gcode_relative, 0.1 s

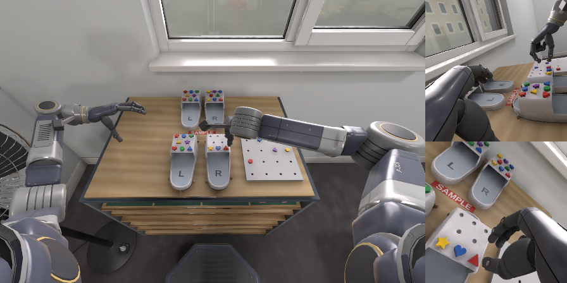R 512 -64 120, 1 0 -100, 100 0 1, 23, tips 17 28 126, 23 65 125, 6 66 126, -10 40 66, -21 39 60. L 545 298 155, -8 -65 -76, -52 68 -52, 96, tips 15 23 117, 21 -116 118, 4 -117 119, -12 -117 115, -28 -114 95. Base. Head 0 52. Camera 112 1 621, 61 0 -79, 0 -100 0

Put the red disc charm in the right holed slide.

T1 G91 G1 X-9.1 Y-17.8 Z-0.7 A0.0 B0.0 C0.0 S23.1
T2 G91 G1 X-0.5 Y0.0 Z0.3 A0.0 B0.0 C0.0 S95.6
